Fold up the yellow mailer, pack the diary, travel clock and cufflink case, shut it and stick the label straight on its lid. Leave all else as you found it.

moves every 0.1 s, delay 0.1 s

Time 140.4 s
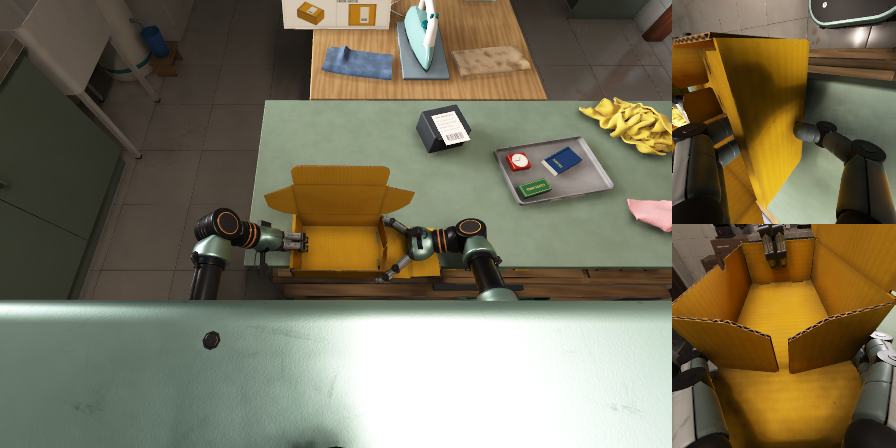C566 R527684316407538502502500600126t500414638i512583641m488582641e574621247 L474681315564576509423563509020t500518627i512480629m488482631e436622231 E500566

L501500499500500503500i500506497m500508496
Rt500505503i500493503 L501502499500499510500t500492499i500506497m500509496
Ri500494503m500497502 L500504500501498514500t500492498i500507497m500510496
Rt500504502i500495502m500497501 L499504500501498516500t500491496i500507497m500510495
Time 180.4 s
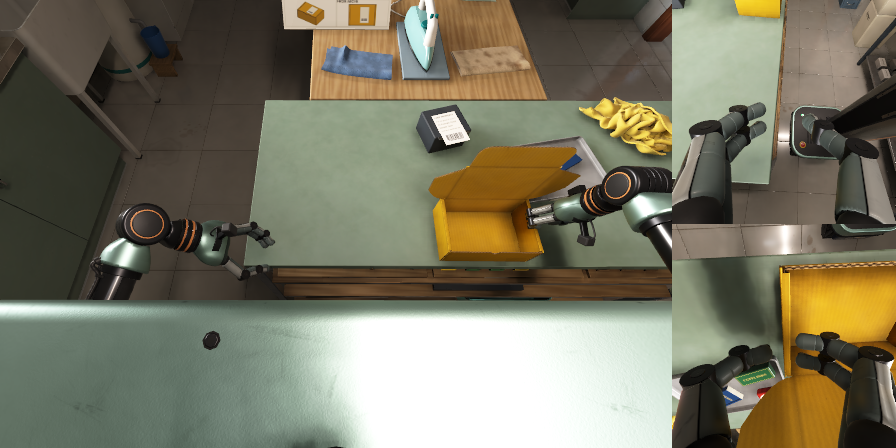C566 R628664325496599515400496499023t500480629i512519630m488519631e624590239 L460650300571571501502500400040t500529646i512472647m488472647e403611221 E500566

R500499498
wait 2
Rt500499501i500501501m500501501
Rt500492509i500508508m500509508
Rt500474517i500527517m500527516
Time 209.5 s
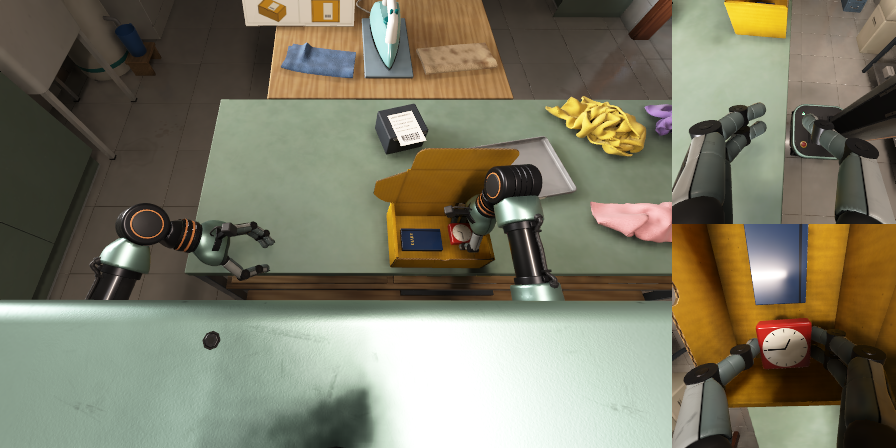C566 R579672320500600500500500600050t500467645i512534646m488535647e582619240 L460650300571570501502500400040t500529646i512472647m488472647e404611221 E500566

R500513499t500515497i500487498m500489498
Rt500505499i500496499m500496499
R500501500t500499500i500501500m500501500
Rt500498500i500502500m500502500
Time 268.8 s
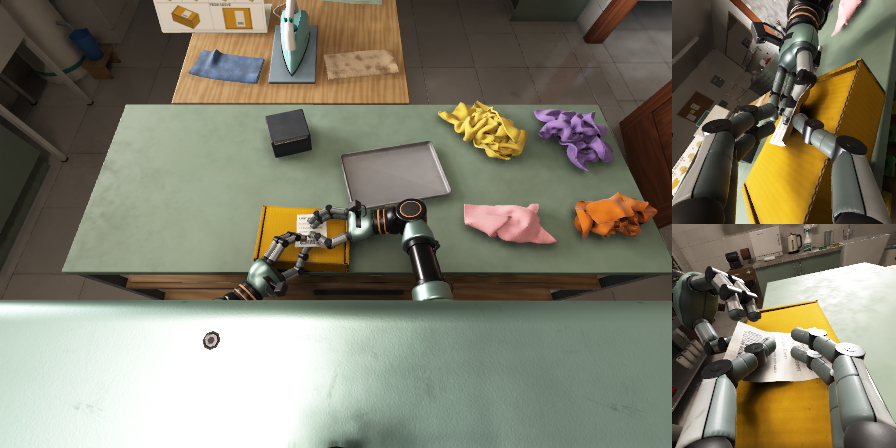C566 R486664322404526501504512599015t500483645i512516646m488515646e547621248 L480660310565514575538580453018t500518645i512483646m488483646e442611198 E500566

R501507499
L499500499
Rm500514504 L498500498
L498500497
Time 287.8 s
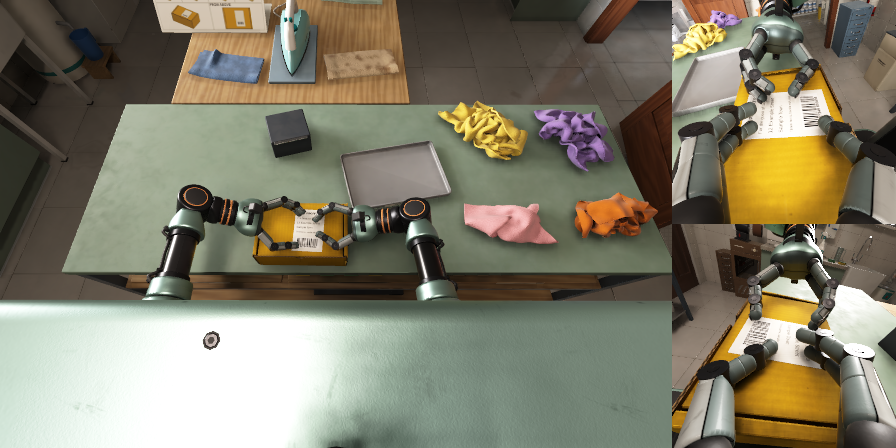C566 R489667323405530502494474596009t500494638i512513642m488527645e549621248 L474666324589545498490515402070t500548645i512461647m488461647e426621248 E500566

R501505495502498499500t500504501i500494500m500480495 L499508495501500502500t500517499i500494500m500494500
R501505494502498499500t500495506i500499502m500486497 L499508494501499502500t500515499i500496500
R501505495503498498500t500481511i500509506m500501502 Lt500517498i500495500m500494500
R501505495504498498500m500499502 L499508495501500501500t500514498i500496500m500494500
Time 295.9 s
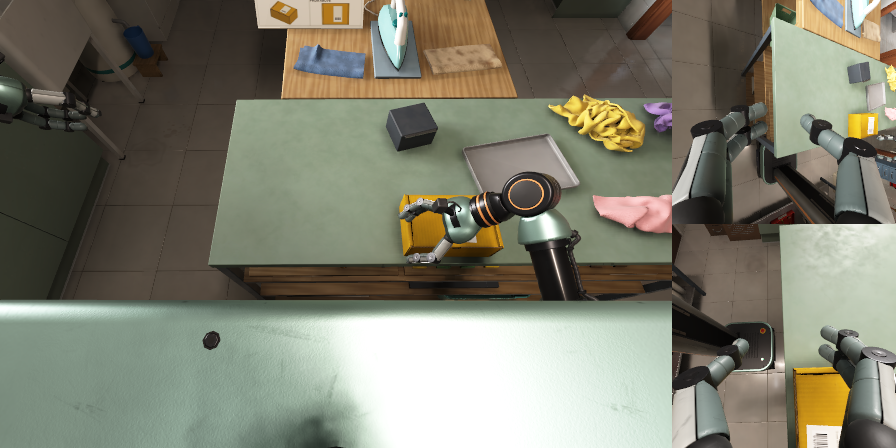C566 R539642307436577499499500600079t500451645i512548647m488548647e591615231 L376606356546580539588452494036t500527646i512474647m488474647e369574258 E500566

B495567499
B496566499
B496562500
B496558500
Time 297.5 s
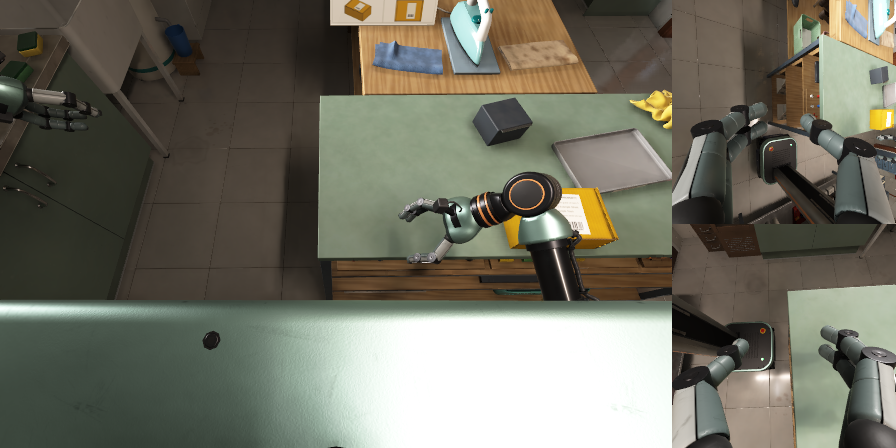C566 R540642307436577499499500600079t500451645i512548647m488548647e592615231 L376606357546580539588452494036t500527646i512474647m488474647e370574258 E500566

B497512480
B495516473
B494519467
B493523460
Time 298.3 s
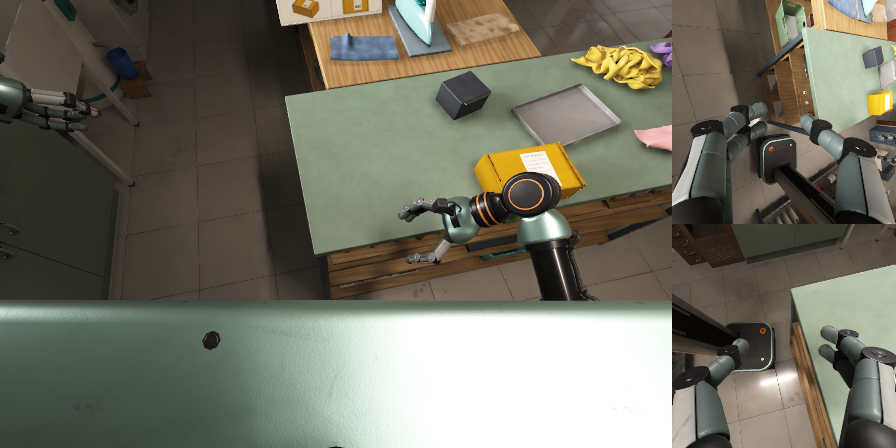C566 R539642307436576499499500600079t500451645i512548647m488548647e591615231 L376606357546580539588452494036t500527646i512474647m488474647e369574258 E500566

B490539435
B489541429
B489543426
B490545424
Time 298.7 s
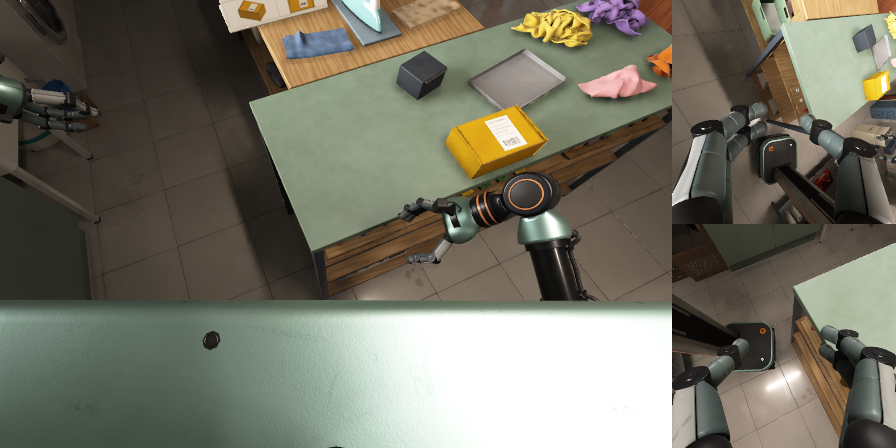C566 R539642308436577500499500600079t500451645i512548647m488548647e591615232 L376606357546580539588452494036t500527646i512474647m488474647e370575259 E500566

B489547421
B489547419
B488548417
B488548418
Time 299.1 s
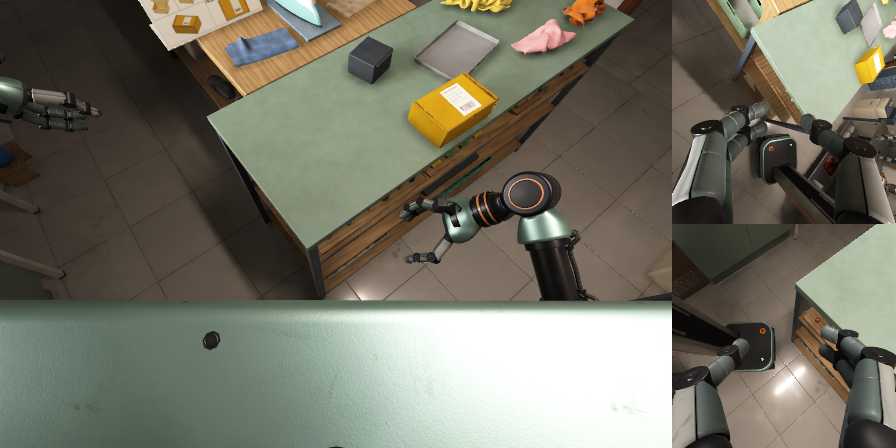C566 R540642308436577500499500600079t500451645i512548647m488548647e591616232 L376606357546580539588452494036t500527646i512474647m488474647e370575259 E500566

B488548418
B489549417
B489548418
B489546421
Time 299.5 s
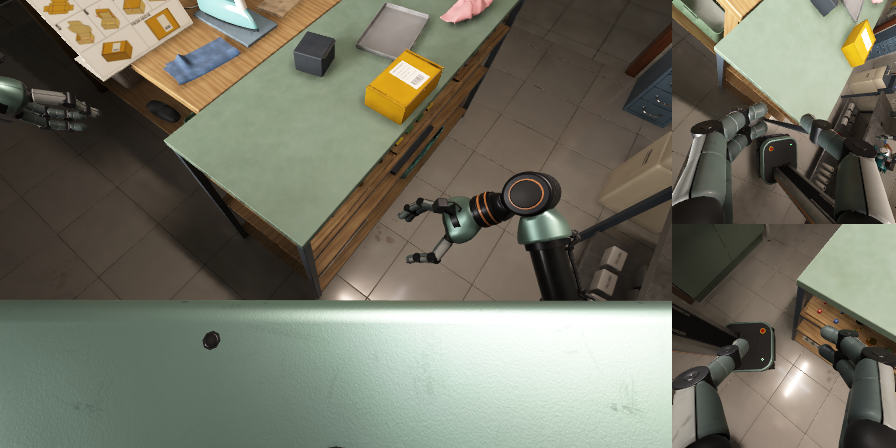C566 R539642308436577500499500600079t500451645i512548647m488548647e591616232 L376606357546580539588452494036t500527646i512474647m488474647e370575259 E500566

B489545424
B489544426
B489541429
B490539433
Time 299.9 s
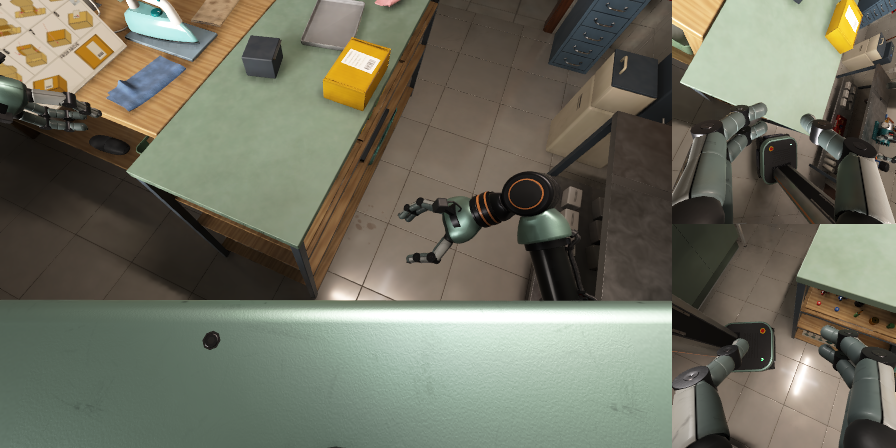C566 R540642308436577500499500600079t500451645i512548647m488548647e592616232 L376607357546580539588452494036t500527646i512474647m488474647e370575259 E500566

B491537437
B491534441
B491531446
B492528452
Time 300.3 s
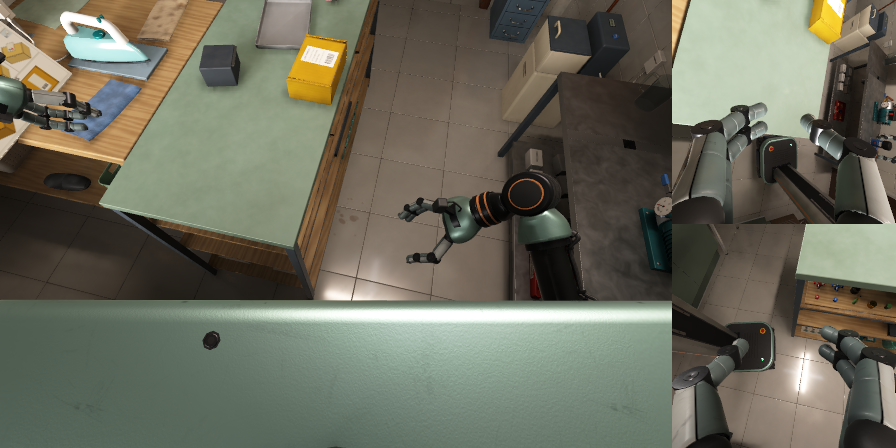C566 R540642308436577500499500600079t500451645i512548647m488548647e591616231 L376607357546580539588452494036t500527646i512474647m488474647e370575258 E500566

B494524459
B494521465
B495517471
B496512478
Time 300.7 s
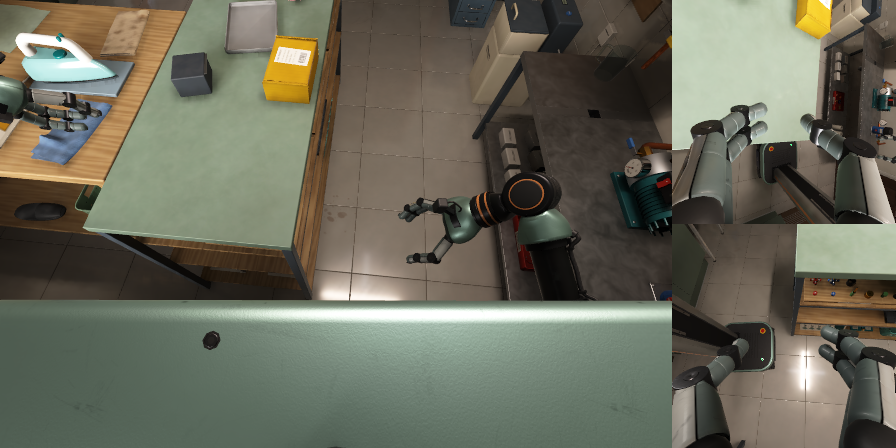C566 R540642308436577500499500600079t500451645i512548647m488548647e592615231 L376606357546580539588452494036t500527646i512474647m488474647e370575258 E500566

B498508485
B499504492
B500503497
B500505500
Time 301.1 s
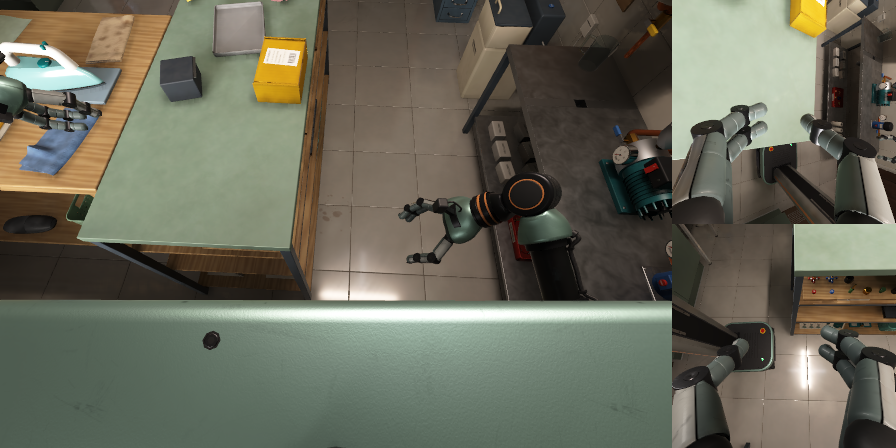C566 R540642308436577500499500600079t500451645i512548647m488548647e591615231 L376606357546580539588452494036t500527646i512474647m488474647e370575258 E500566

B501511501
B502517501
B503523500
B504529500
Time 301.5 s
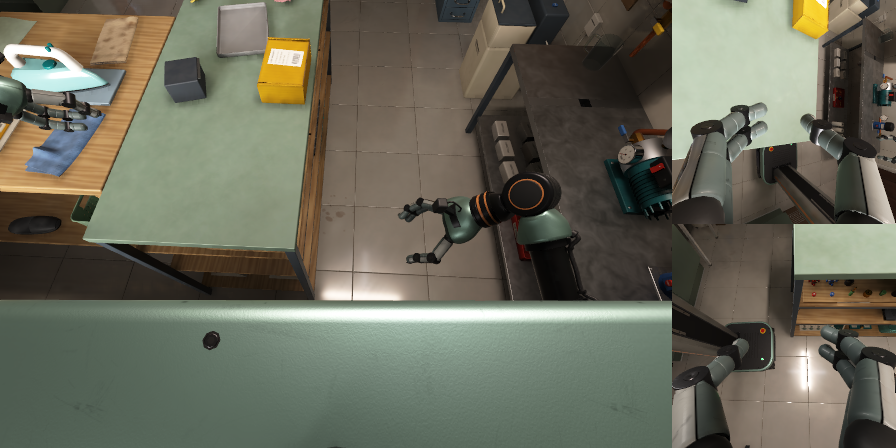C566 R539642308435576500499500600079t500451645i512548647m488548647e591615231 L376606357546580539588453494036t500527646i512474647m488474647e369574258 E500566

B505534500
B505539500
B506544500
B506549500
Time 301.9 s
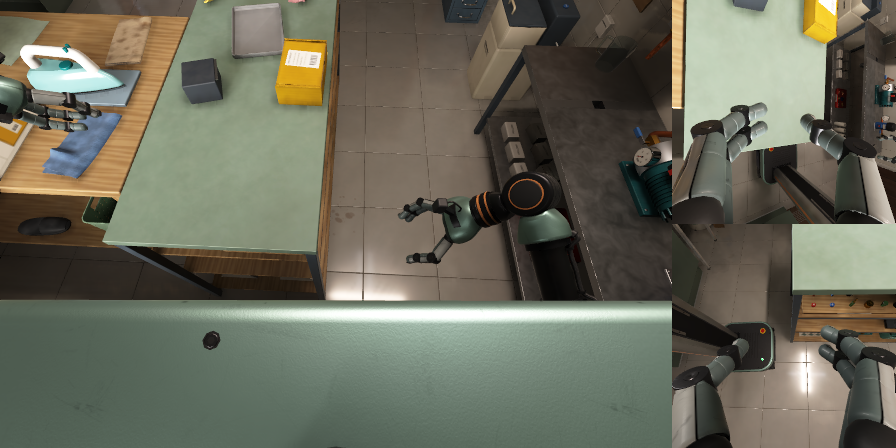C566 R539642307436576499499500600079t500451645i512548647m488548647e590615231 L376606357546580539588452494036t500527646i512474647m488474647e369574258 E500566

B507553500
B507556500
B508560500
B508562500
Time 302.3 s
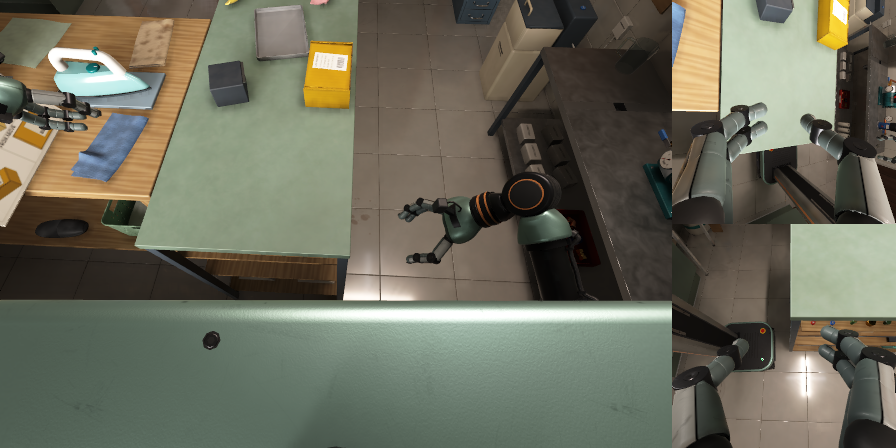C566 R539642307436577499499500600079t500451645i512548647m488548647e591615231 L376606357546580539588452494036t500527646i512474647m488474647e369574258 E500566

B509565500
B509567500
B509570501
B509571501
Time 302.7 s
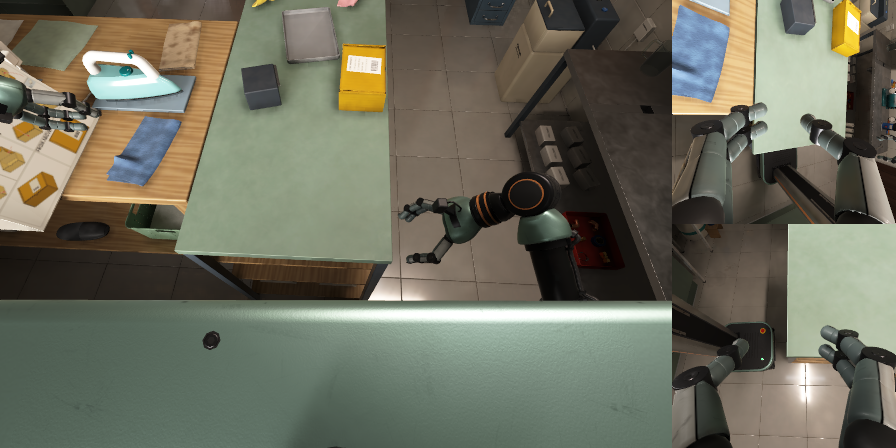C566 R539642307436577499499500600079t500451645i512548647m488548647e591615231 L376606357546580539588452494036t500527646i512474647m488474647e369574258 E500566

B509572500
B509573500
B510573500
B510572500
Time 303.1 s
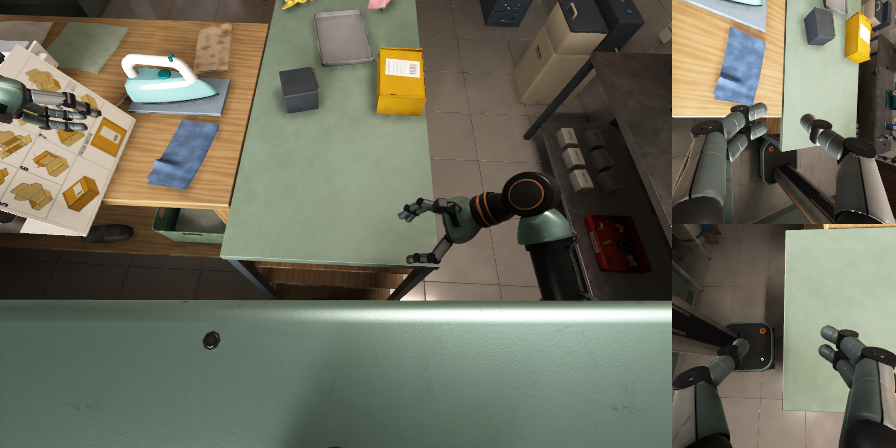C566 R540642307436577500499500600079t500451645i512548647m488548647e591616231 L376606357546580539588452494036t500527646i512474647m488474647e370574258 E500566

B509571500
B509570500
B509567500
B508563500
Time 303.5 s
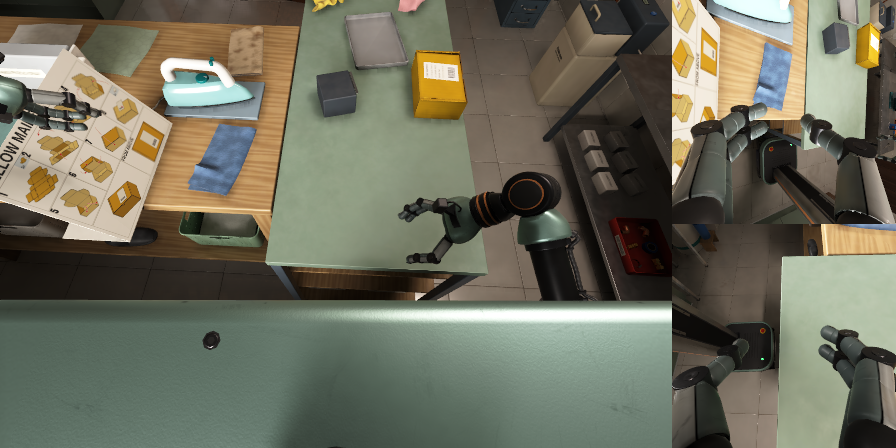C566 R540642307436577499499500600079t500451645i512548647m488548647e592615231 L376607356546580539588452494036t500527646i512474647m488474647e370574258 E500566

B508562500
B508558500
B507554501
B506551501
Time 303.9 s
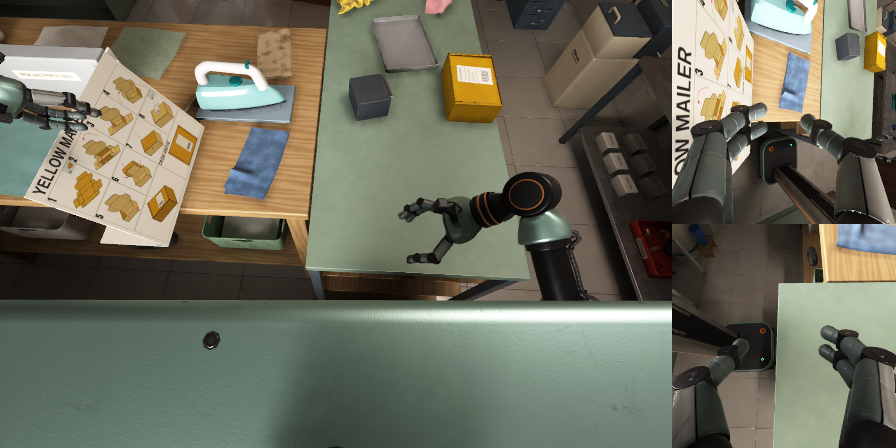C566 R540642307436577499499500600079t500451645i512548647m488548647e592615231 L376607356546580539588452494036t500527646i512474647m488474647e370574258 E500566

B506547500
B506541500
B505536500
B504530500
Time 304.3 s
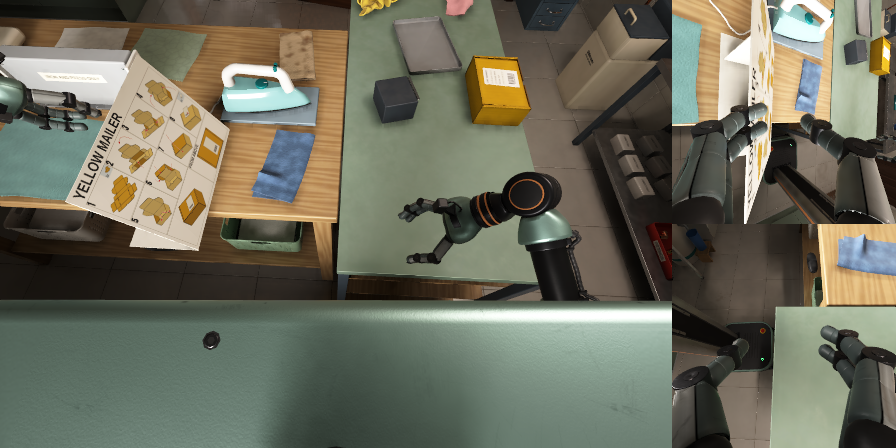C566 R540642307436577499499500600079t500451645i512548647m488548647e593615231 L377607356546580539588452494036t500527646i512474647m488474647e371574258 E500566

B503526500
B503520500
B502514500
B501508500
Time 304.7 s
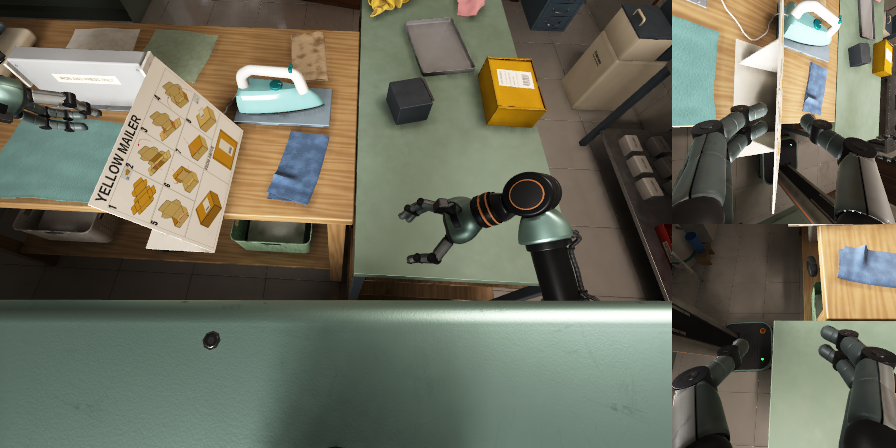C566 R540642307436577499499500600079t500451645i512548647m488548647e592615231 L377607357546580539588452494036t500527646i512474647m488474647e370574258 E500566

hold
hold
hold
hold
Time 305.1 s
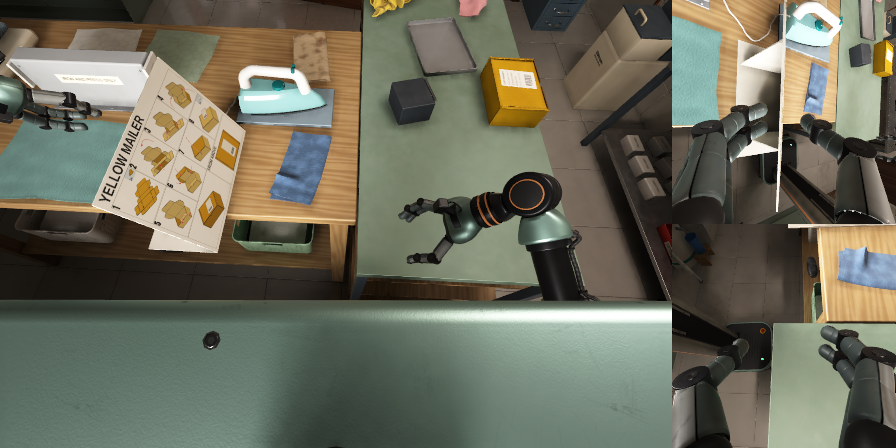C566 R540642307436577499499500600079t500451645i512548647m488548647e591615231 L376606357546580539588452494036t500527646i512474647m488474647e369574258 E500566

hold
L509516507
L519532516500499500500
L525538520
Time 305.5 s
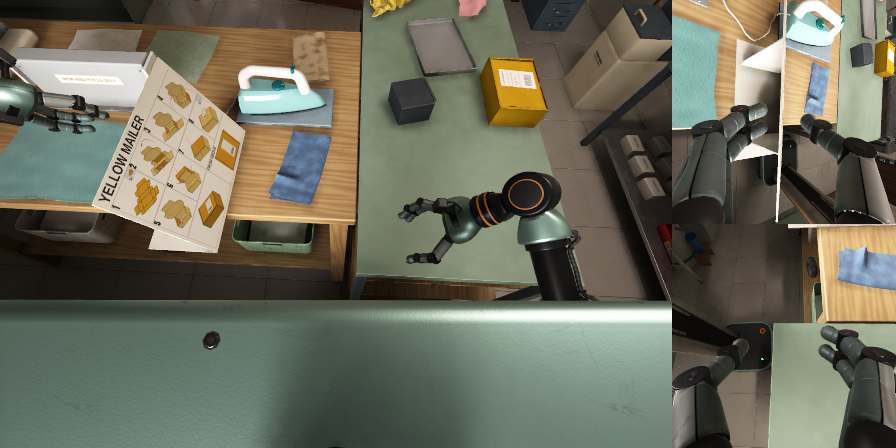C566 R540642308436577500499500600079t500451645i512548647m488548647e592616232 L380614360546580539588452494036t500527646i512474647m488474647e374581262 E500566

L524536519
L519529514
L513519508
L506508503
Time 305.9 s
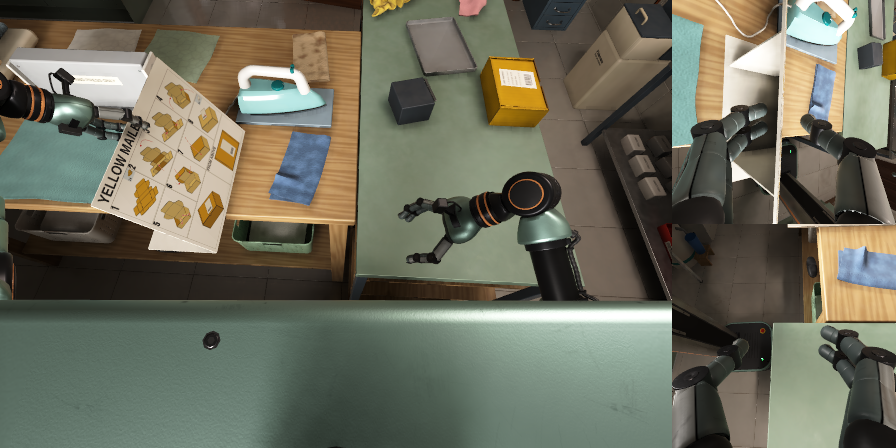C566 R539642307436577499499500600079t500451645i512548647m488548647e591615231 L388627367546580539588452495036t500527646i512474647m488474647e383590267 E500566

hold
L500499498
Lt500495500i500504500m500504500
Li500505500m500505500
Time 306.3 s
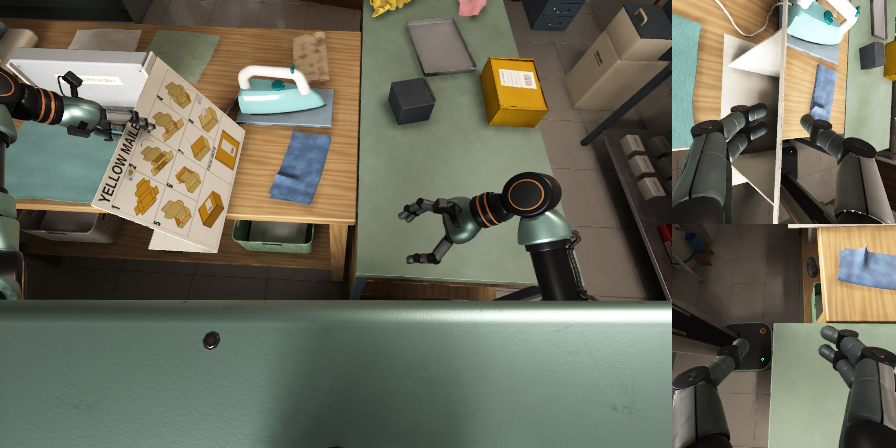C566 R540642307436577500499500600079t500451645i512548647m488548647e591615231 L388628367546580539588452495035t500526646i512474647m488474647e383590268 E500566

Lt500495500i500505500m500505500
Lt500495500i500505500m500505500
Lt500495500i500505500m500505500
Lt500495500i500505500m500505500
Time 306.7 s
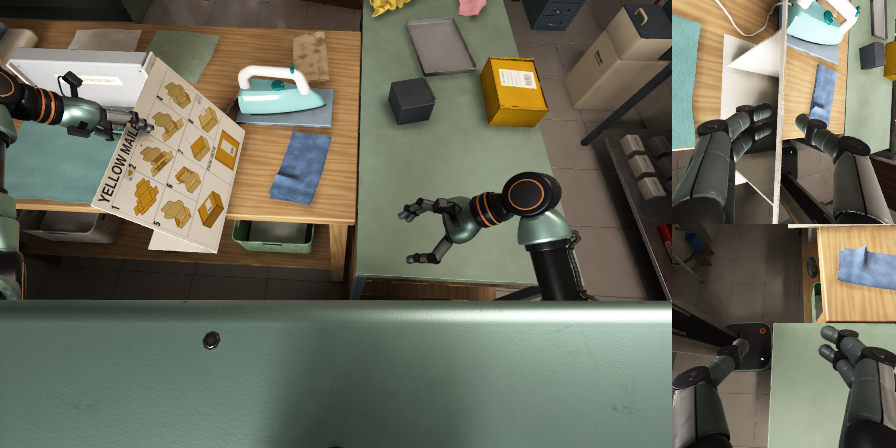C566 R539642307436577499499500600079t500451645i512548647m488548647e591615231 L388628367546580539588452495022t500520646i512480647m488480647e383590268 E500566

Lt500495500i500505500m500505500
Lt500495500i500505500m500505500
Lt500495500i500505500m500505500
Lt500495500i500505500m500505500
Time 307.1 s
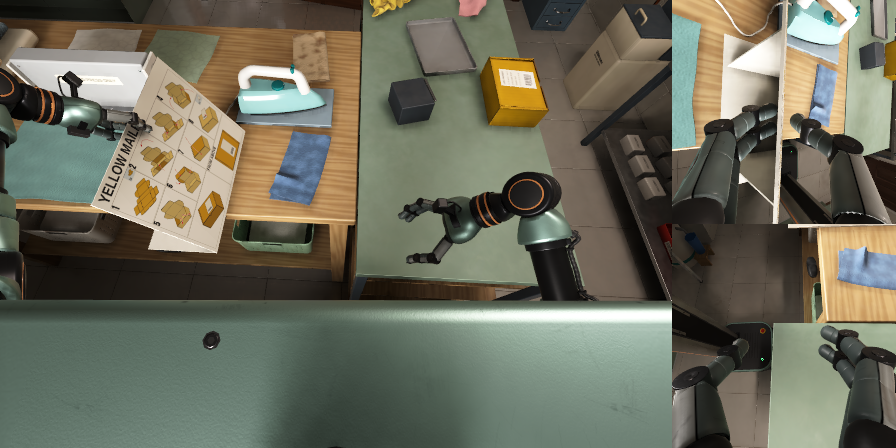C566 R539642307436577499499500600079t500451645i512548647m488548647e591615231 L388628367546580539588452495011t500514646i512486647m488486647e383590268 E500566

Lt500495500i500505500m500505500
Lt500495500i500505500m500505500
Lt500495500i500500499m500506500
Lt500497499i500502499m500503499
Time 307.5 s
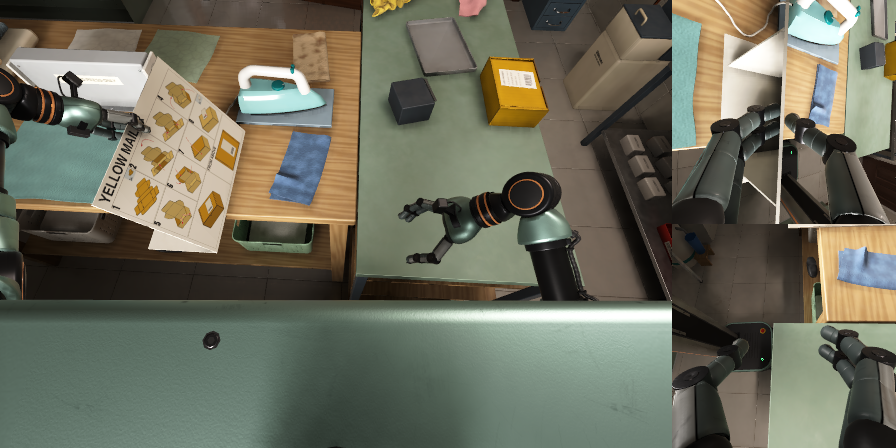C566 R540642307436577499499500600079t500451645i512548647m488548647e591615231 L388628367546580539588452495001t500508646i512490647m488490647e383590268 E500566

L504497499501500501500t500489494i500510496m500509496
L515492498501500506500t500479486i500518491m500518490
L527487497501499511500t500473481i500523488m500523486
L538484497501500515500t500474482m500523487
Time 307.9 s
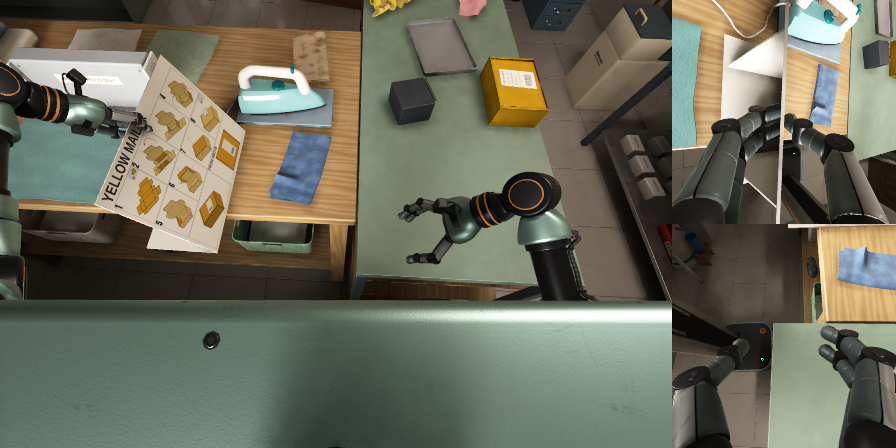C566 R540642307436577499499500600079t500451645i512548647m488548647e592615231 L394625367538583540592460495000t500506644i512492645m488492646e384592266 E500566

L540482496501500516500t500474483
L530478497501500512500i500522489
L518474498500500507500
L507473499
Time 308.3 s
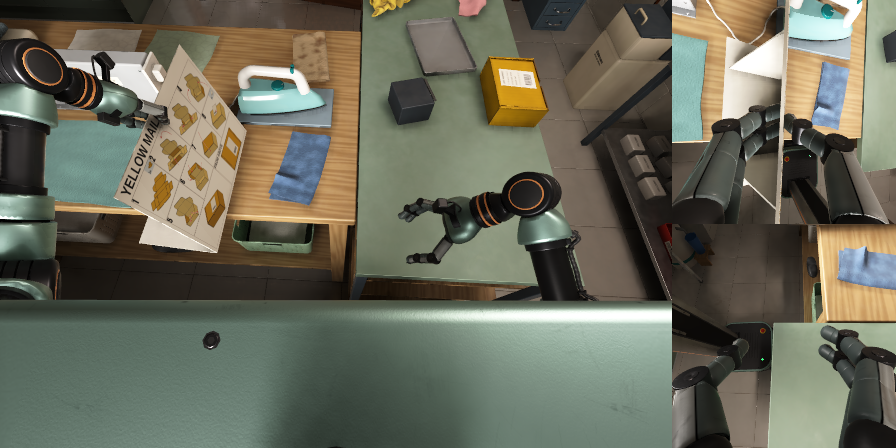C566 R539642307436577499499500600079t500451645i512548647m488548647e591615231 L406617366523588541597478494000t500505644i512492646m488492646e390597269 E500566

L501474499
L499475498
L500477498
L501485498
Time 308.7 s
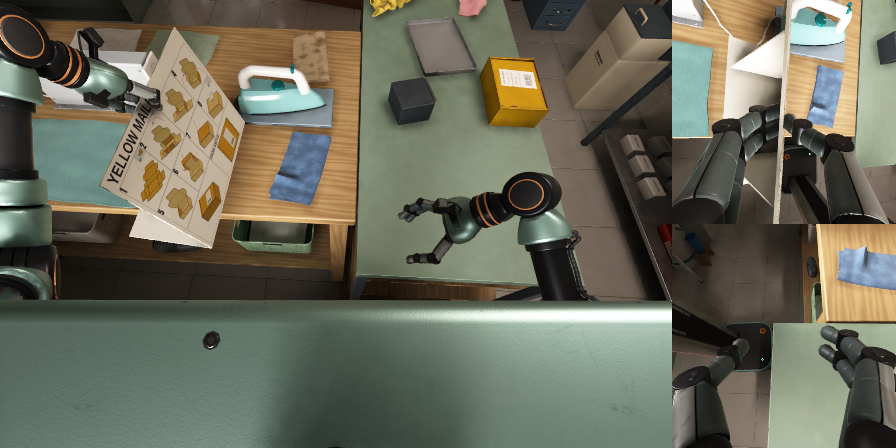C566 R540642307436577499499500600079t500451645i512548647m488548647e591615231 L407607366522589541597478494000t500506644i512492646m488492646e390594273 E500566

hold
L501498499
hold
hold
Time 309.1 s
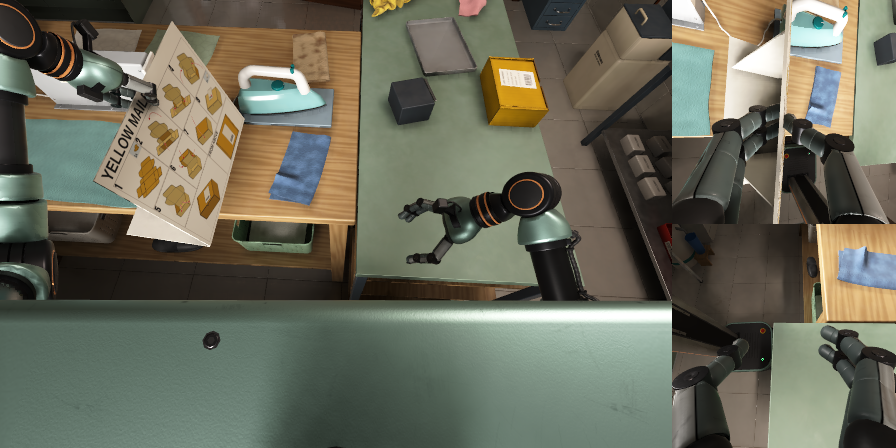C566 R539642307436577499499500600079t500451645i512548647m488548647e591615231 L406606366523589541597478494000t500505644i512492646m488492646e389594273 E500566

hold
hold
B500497500
Lt500475484i500523488 B499491500
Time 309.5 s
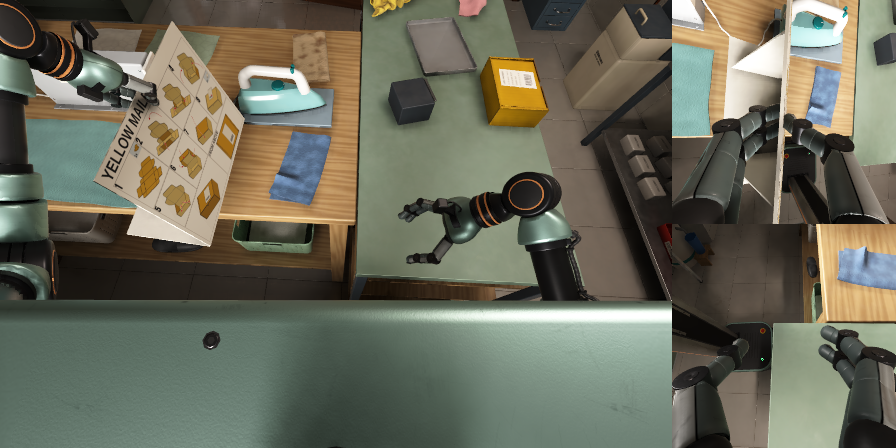C566 R540642307436577499499500600079t500451645i512548647m488548647e592615231 L407606366523588541597478494000t500505644i512492646m488492646e390594273 E500566

B498484500
L504496498501500501500 B497477500
B497472500
R504500498 B496465501
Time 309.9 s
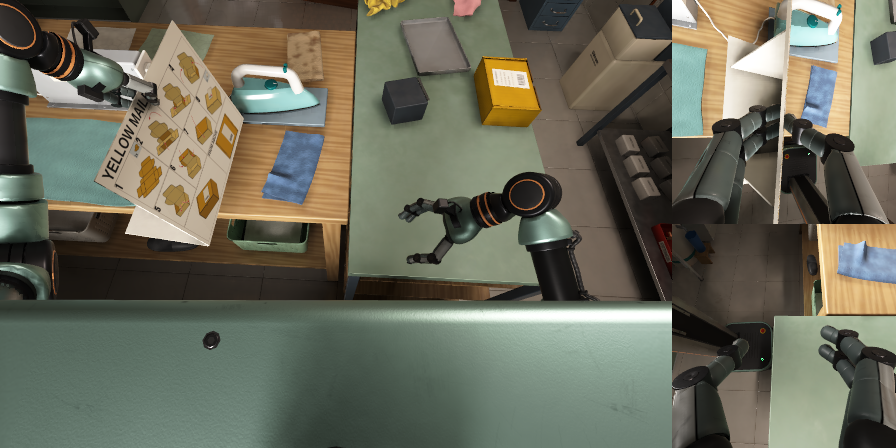C566 R540642307436577499499500600079t500451645i512548647m488548647e593615231 L407606366522588541597478494000t500506644i512492646m488492646e390594273 E500566

B496460501
B495455500
B494451500
B494445501
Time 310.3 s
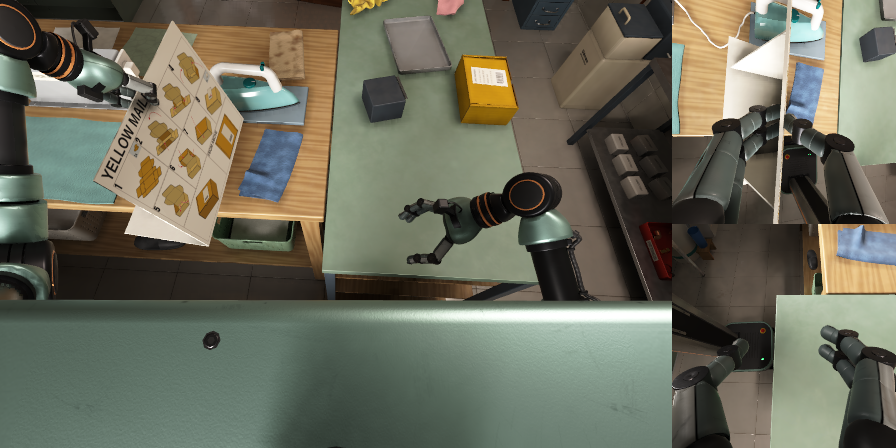C566 R540642307436577499499500600079t500451645i512548647m488548647e593615231 L407606366522588541597478494000t500506644i512492646m488492646e390594273 E500566

B494442501
B493438500
B492435500
L502498498 B493433501
